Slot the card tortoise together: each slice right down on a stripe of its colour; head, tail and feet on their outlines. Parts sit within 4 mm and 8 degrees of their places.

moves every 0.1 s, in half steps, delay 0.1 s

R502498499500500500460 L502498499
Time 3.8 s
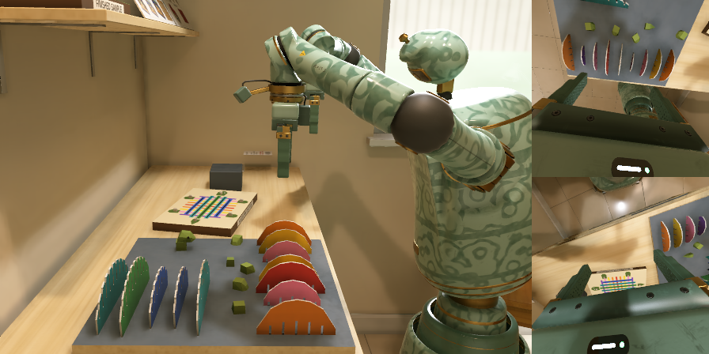C515 R532549572501600500491501400110e561503638 L509553482500600500509500600110e558522435

R500500504500504500460 L501492508501500502500
R494504511500508500460 L501482519500500506500
R490510517500516500460 L499464535500500511500
R486516519500524500460 L499448550502500516500
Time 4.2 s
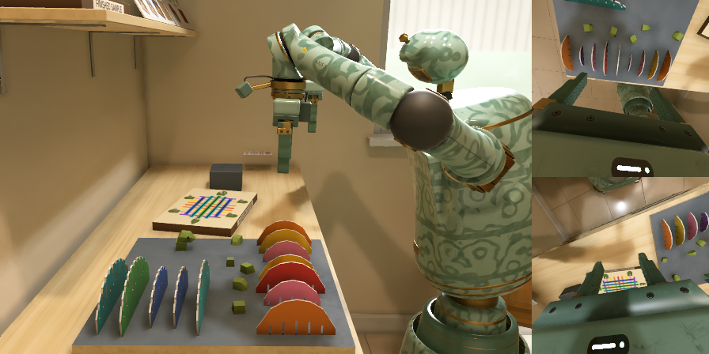C515 R531550573501600501487501401047e561503639 L509550485497600500509500600110e558521436

R487520520500532500483 L499438561501500519500
R485520521500534500500 L499432567502500521500
R486522523498536501500 L499428572503500523500
R486522523498536501500 L497428572503500525500
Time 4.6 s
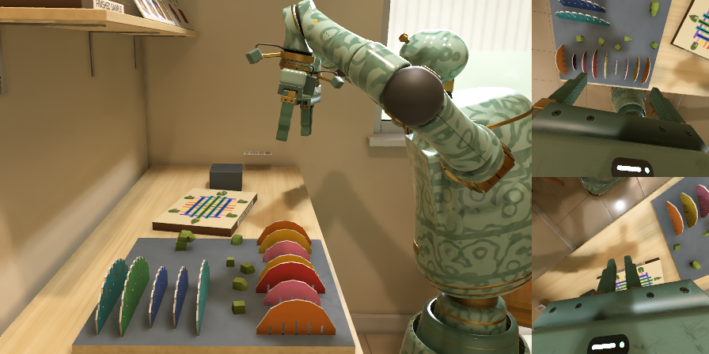C515 R527554578501600500464501407016e561506642 L508536499482598502509500600110e556513443

R486522523501536502500 L497426572503500523500
R483522522501536502500 L499426572503500523500
R485522521500534500500 L499426572502500525500e494462556
R484522524500534500500 L499426572502500525500
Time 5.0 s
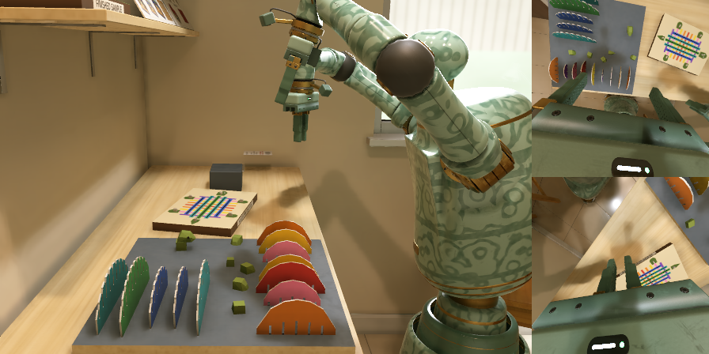C515 R523559583500600500440500420016e560510646 L508520514466594503509500600110e555503454

R484522524500536500500 L499430567503500523500
R485522521500536500500 L499436563502500521500
R485522521500536500500 L499446550502502516500
R486522523500536500500 L500460537503502512500
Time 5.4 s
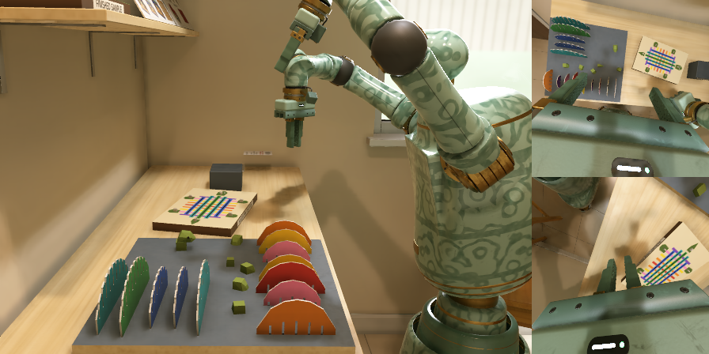C515 R520565588501600500421501439016e560513649 L507506529451587504509501600110e556495467

R485522521500534500500 L499478520501500508500
R485522521501534502500 L501492508
R483522522501536502500
R485522521500536500500
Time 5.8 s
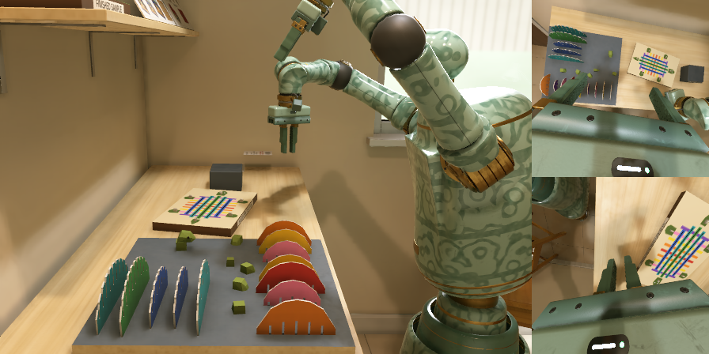C515 R516570593500600500407500463016e560517651 L507502533447585504509500600110e556492472

R486522523500536500500
R484522524500536500500
R483522522500536500500
R485522521500534500500
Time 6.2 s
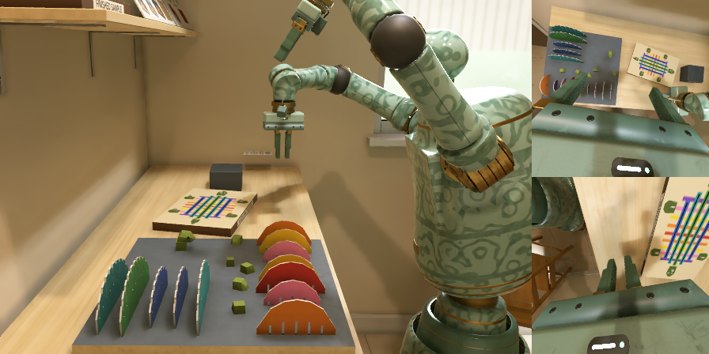C515 R512575598501600500401501490016e559520654 L507502533447585505509500600110e556492472

R486520523501534502500
R486522523501536502500
R483522522500536500500
R483522522500536500500
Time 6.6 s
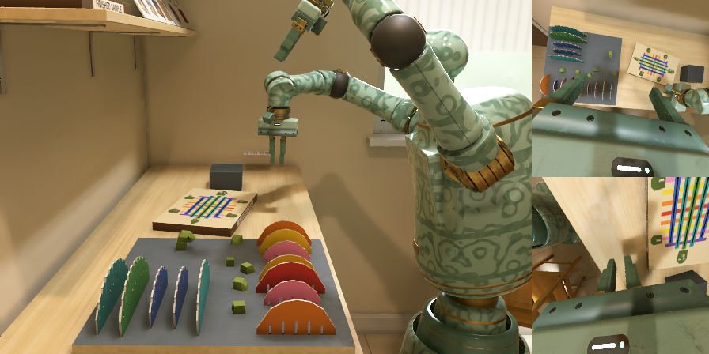C515 R509580603500600500401500517016e559524656 L507502533447585505509500600110e556492472

R485522521500536500500
R486520523501534502500
R486520523501534502500
R487520520500532500500
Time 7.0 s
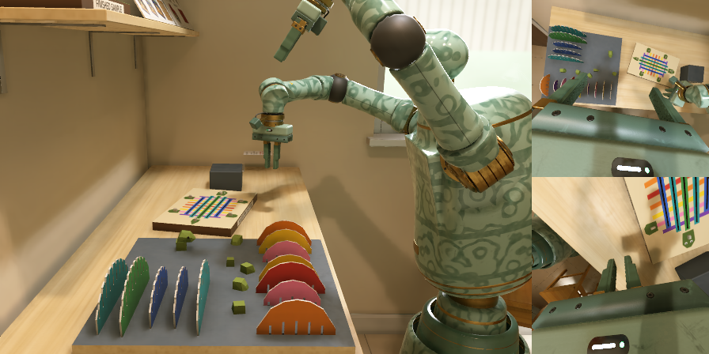C515 R505585608500600500409500542016e559527657 L507502533447585505509500600110e556492472

R487520516500526500500
R491520514500518500500
R495514509
R499506503
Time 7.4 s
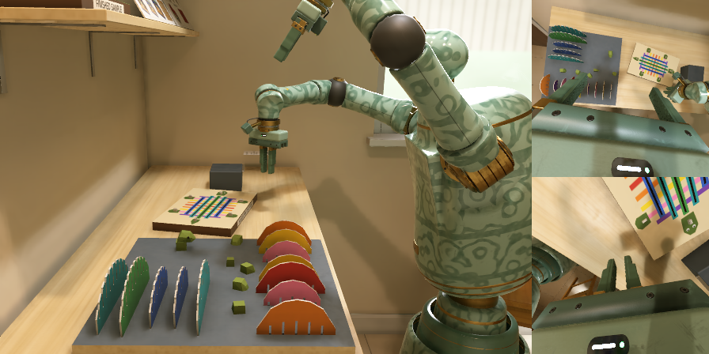C515 R502590611500600500418500558016e558530658 L507502533447585505509500600110e556492472

R500500500501500502500
hold
hold
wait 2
R502496499 L502498499
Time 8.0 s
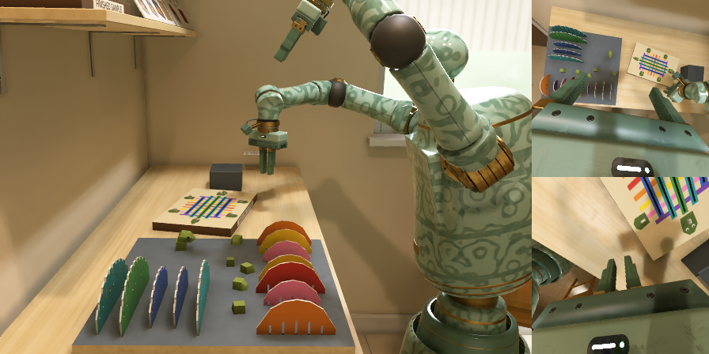C515 R502590611500600500418500558016e558531658 L507502533447585505509500600110e556492472

hold
hold
R502500499 L502498499
B501501501
B502503505
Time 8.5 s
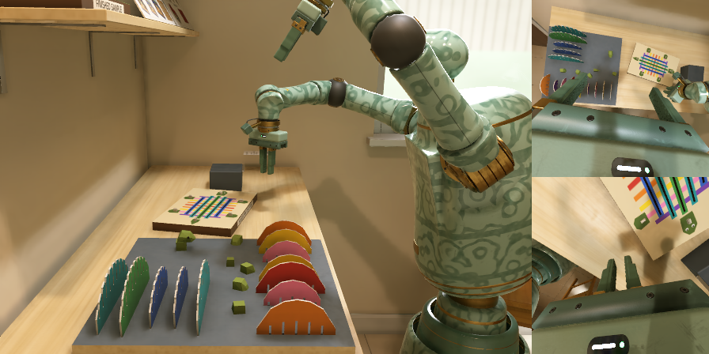C515 R502590611500600500418500558016e559531658 L507502533447585505509500600110e556492472

B504505510
B507508514
B510511519
B511513523
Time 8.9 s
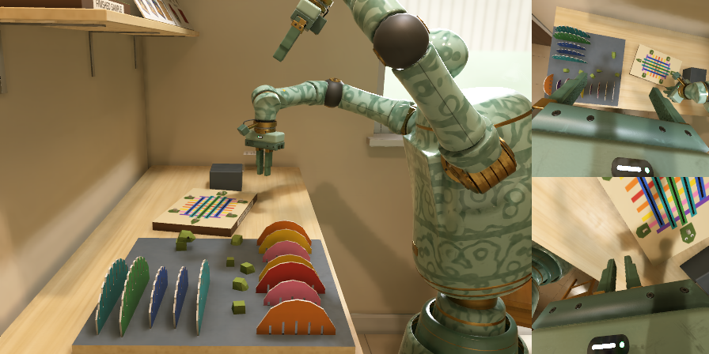C515 R499590606500600500417499555016e554531654 L506501527447585503506500600110e556492468

B513515527
B515518531
B516520534
B517521537
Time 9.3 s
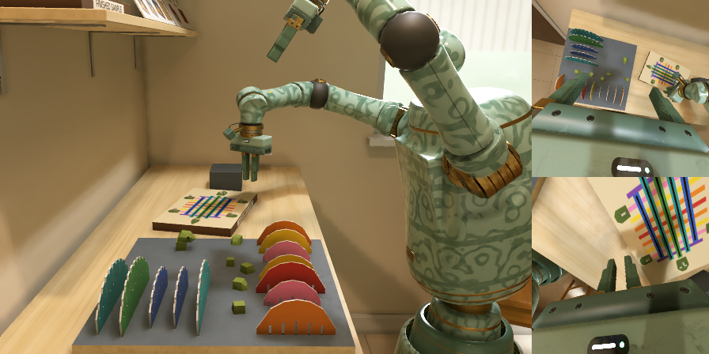C515 R488590588500600500413500549016e539531641 L501501510447585499498501600110e557492455

B519523540
B520524542
B520525544
B520525544
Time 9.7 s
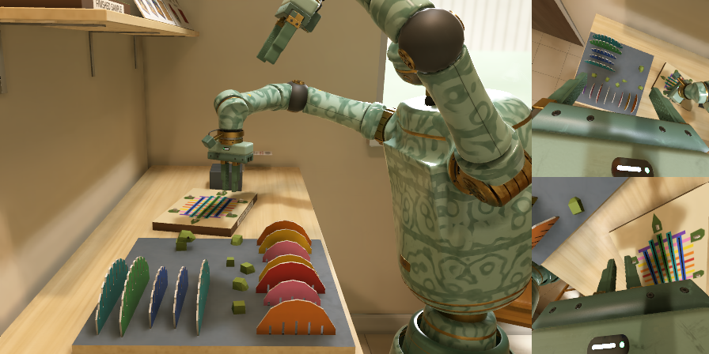C515 R476590560500600500407500538016e520531618 L498502484448585492486500599110e560492436

B521526544
B521526545
B521525544
B520525543
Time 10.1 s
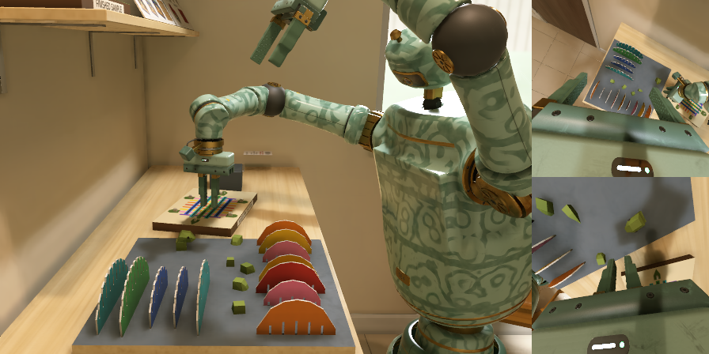C515 R466590526500600500403500525016e502531591 L498502455449585485473500596110e566492416

B519524542
R503498501 B518523539
B518521537
B516519534
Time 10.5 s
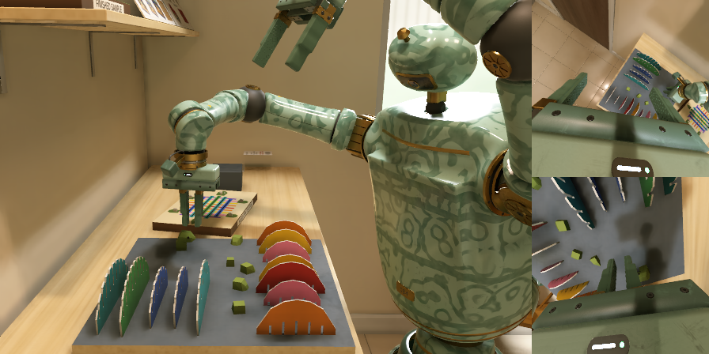C515 R461590494500600500401500512016e488531563 L502502427451585479461500592110e575492397

B514517530
B512515526
B511513522
B509510518
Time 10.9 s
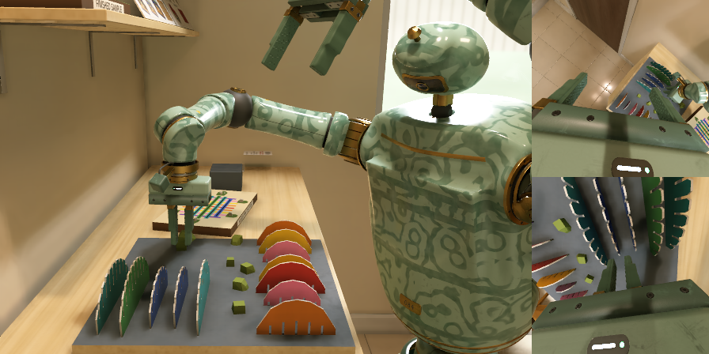C515 R460590471500600500400500503016e481531541 L507502408454585475453500588110e582492385

B507508514
B504505509
hold
hold
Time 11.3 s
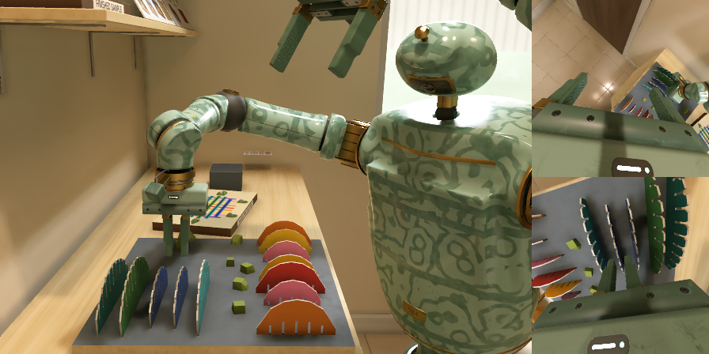C515 R460590459500600500400500498016e478531531 L510502398455585473449500586110e586492379

hold
hold
hold
R505512496
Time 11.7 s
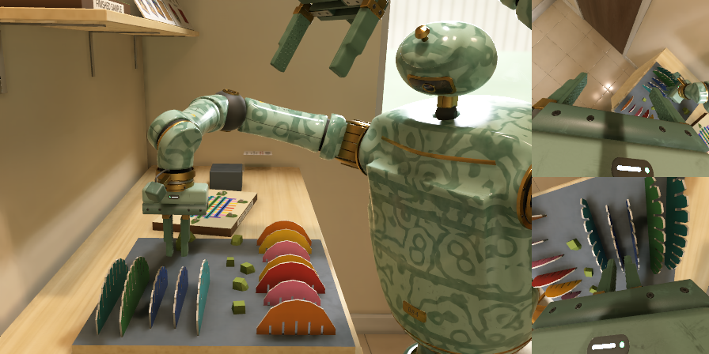C515 R460590460500600500400500498016e478531531 L510502399455585473449500586110e586492379

R510526492
R509536490
R507540491
R504540494
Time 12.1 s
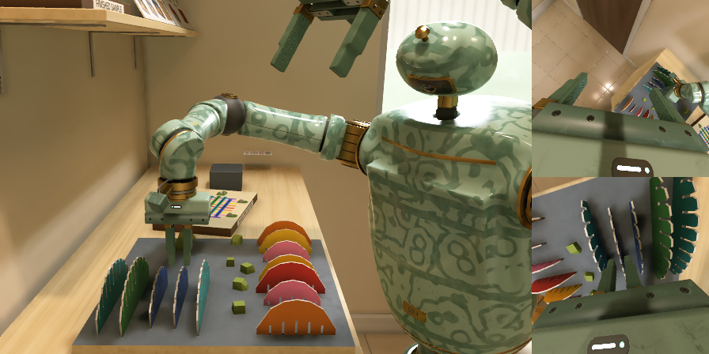C515 R461595458500600500400500498016e477534530 L510502399455585473449500586110e586492379

R502534499
R501518502500500500500
hold
hold
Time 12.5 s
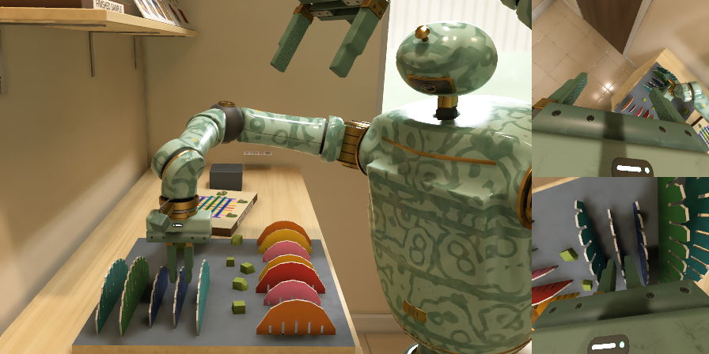C515 R462602457500600500400500498016e477537529 L510502399455585473449500586110e586492379

R502498499500500500484
hold
hold
hold
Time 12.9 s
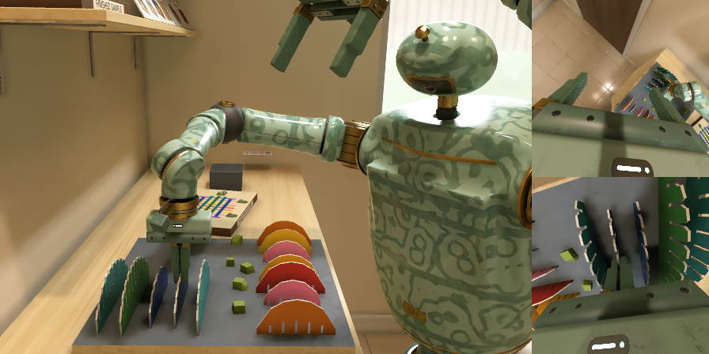C515 R462602457500600500400500498002e477537529 L510502399455585473449500586110e586492379

R501496502
R501482502
R500466506
R504462533
R506464564500502500500
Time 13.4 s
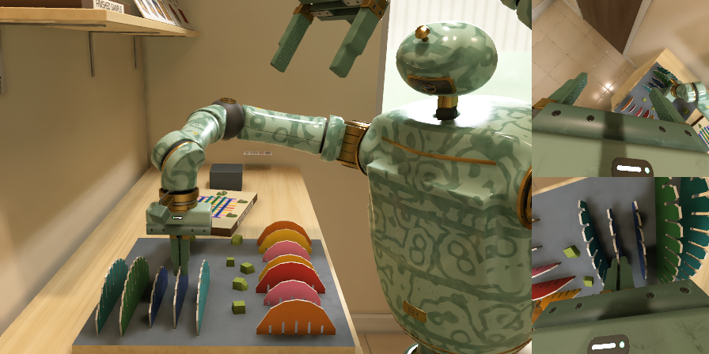C515 R462597458500600500400500498002e477535529 L510502398455585473449500586110e586492379

R505476588502504499500
R506488601502504499500
R508496607502504499500
R511496608502504499500
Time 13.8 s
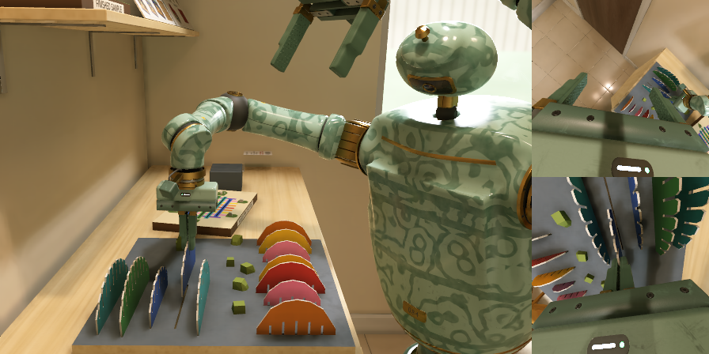C515 R463593478499600500400499501002e480533546 L510502399455585473449500586110e586492379

R509496608504506499500
R508496607504506499500
R508496607502504499500
R508496607502504499500
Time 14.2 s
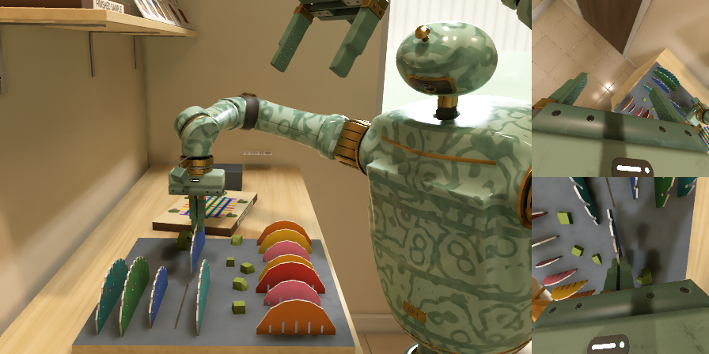C515 R464592501500600501400500505002e488536567 L510502399455585473449500586110e586492379

R508496607502506499500
R508496607504506499500
R509496608
R509498608504504499500
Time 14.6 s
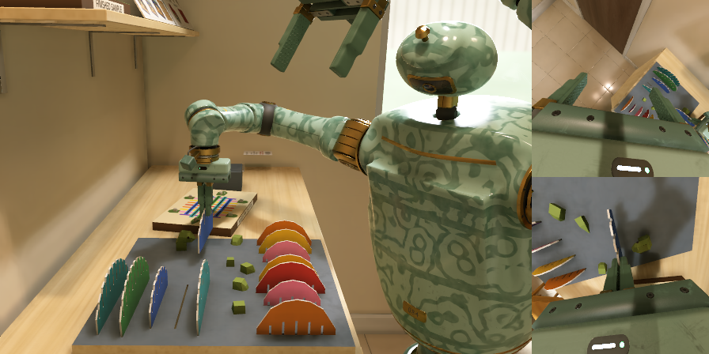C515 R466591524500600502400500508002e501543584 L510502399455585473449500586110e586492379

R506498607503506501500
R506496607503506501500
R509496608504504499500
R509496608504504499500
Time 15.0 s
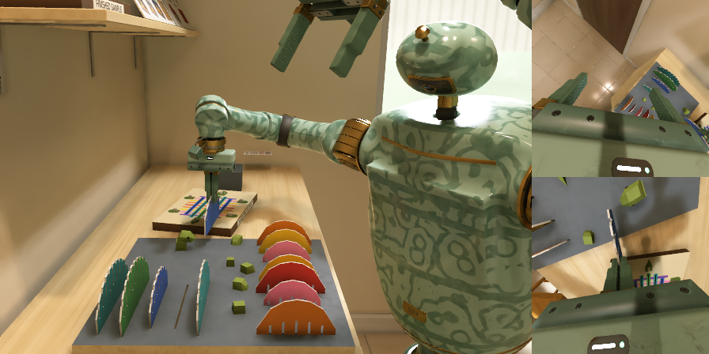C515 R467590547500600503401500512002e516553595 L510502399455585473449500586110e586492379

R507494609504506500500e561506527
R505494610504506500500e559486524 Le503496501
R508494611e558474520
R507494609504504500500e554472517
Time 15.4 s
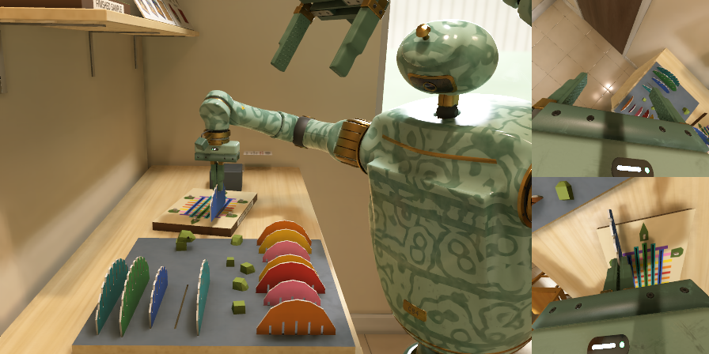C515 R469590571501600504401500515002e529555601 L510502399455585473449500586110e586492379

R507494603504506500500e541470511
R506494595
R504498574503502501500
R502504549
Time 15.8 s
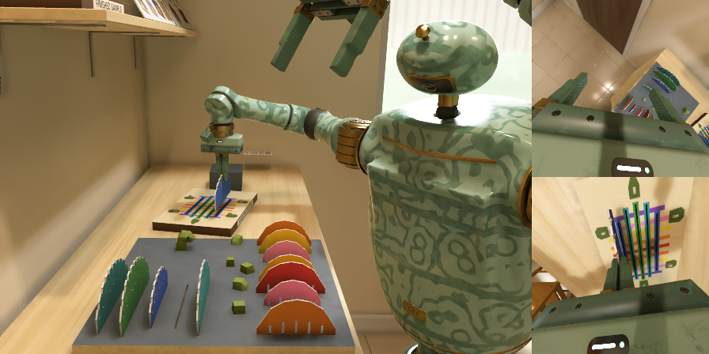C515 R470589592501600505402500518002e539549604 L510501399455585473449500586110e586492379

R502504525
hold
hold
hold
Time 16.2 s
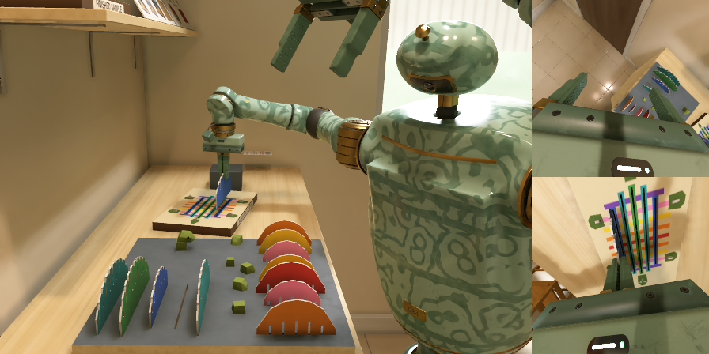C515 R470589596501600506402500519002e541549604 L510502399455585473449500586110e586492379

R499510503
R496522506499502498500
R498524505
R500522500
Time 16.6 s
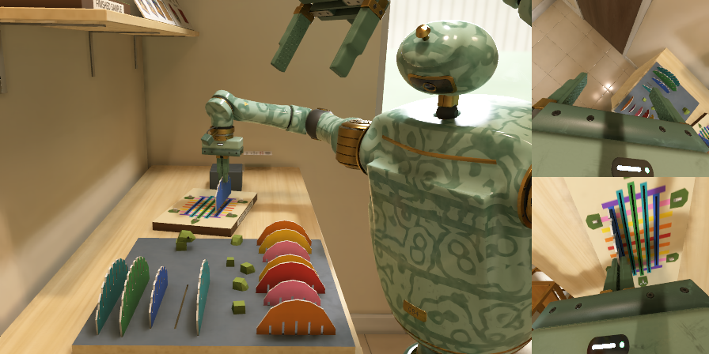C515 R469593597502600506402501519002e540549604 L510502399455585473449500586110e586492379

R504514499
R503508501
R500504500
R497502499
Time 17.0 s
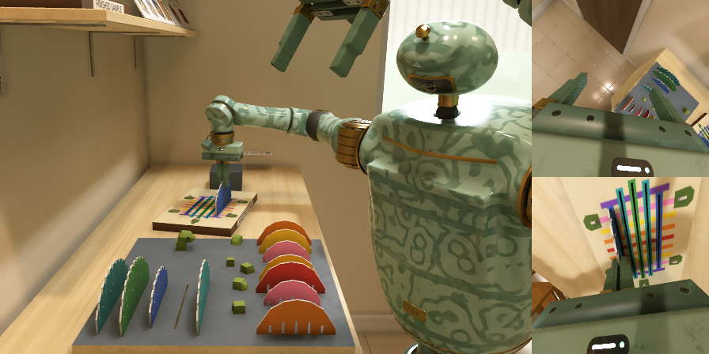C515 R470596597502600506402501519002e541550604 L510502399455585473449500586110e586492379

R497502499
R502504499
R502502499
hold
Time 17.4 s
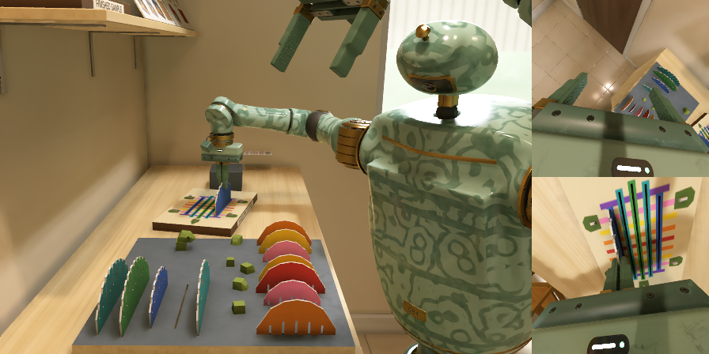C515 R469597597502600506402501519002e540550604 L510502399455585473449500586110e586492379

hold
R501500497498500501500
R501502497496500501500
R500506500494500500500
R501510502492500501500
R501512502493500503500
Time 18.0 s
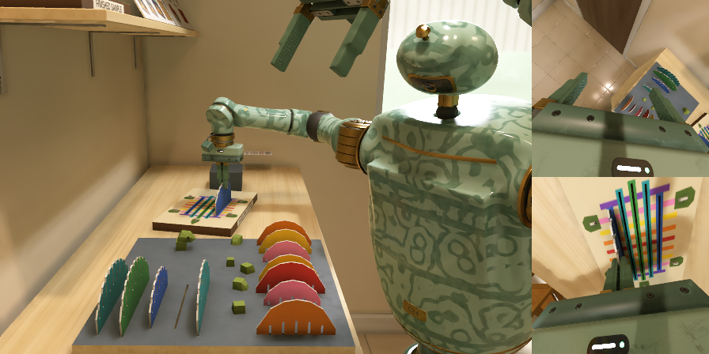C515 R469597597501600504402501520002e541551604 L510501399455585473449500586110e586492379

R500512500
R502512499e497512499
R502510499
hold
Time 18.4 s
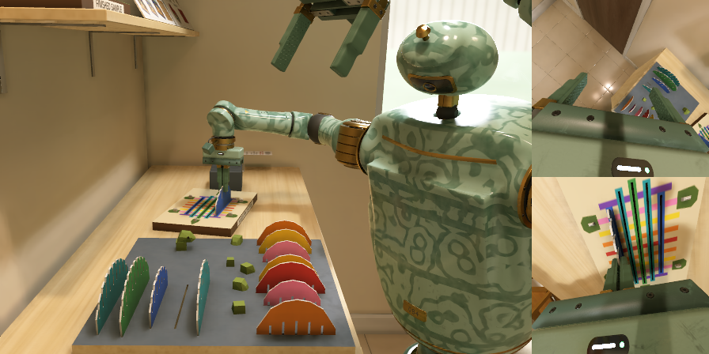C515 R470600598500600501402500520002e542553604 L510502399455585473449500586110e586492379

R500502500
hold
hold
R500502500497500499514
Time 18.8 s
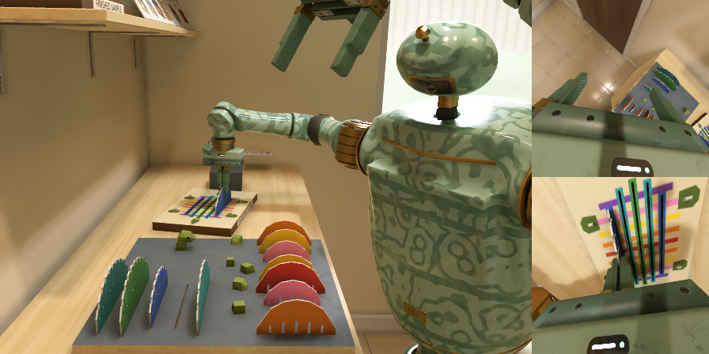C515 R470600597500600501402500519002e542553604 L510501399455585473449500586110e586492379

hold
hold
R502498499501500502500
R502496499
